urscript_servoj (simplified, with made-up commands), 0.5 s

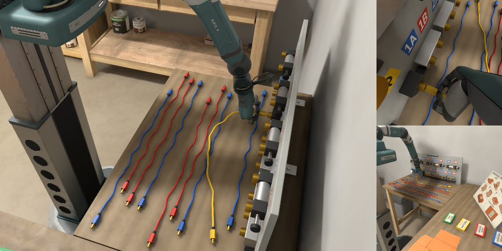R joints -13 84 67 14 124, 674 168 61, 41 61 -68, -11 -71 -70, 0, tips 15 38 106, 19 54 108, 6 45 63. Torso joints 936. Base. Camera 694 -742 874, -21 67 -71, 95 30 0
servoj([-0.2348, 1.4616, 1.1716, 0.2437, 2.1672])
rq_move(255)
set_thumb([0.015, 0.038, 0.106])
set_index([0.019, 0.054, 0.108])
set_middle([0.006, 0.045, 0.063])
set_torso([0.936])
set_base([0.000, 0.000, 0.0000])

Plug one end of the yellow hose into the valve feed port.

servoj([-0.2326, 1.4637, 1.1561, 0.2422, 2.1647])
set_thumb([0.021, 0.061, 0.089])
set_index([0.024, 0.032, 0.090])
set_middle([0.006, 0.046, 0.062])
set_base([0.000, 0.000, -0.0009])
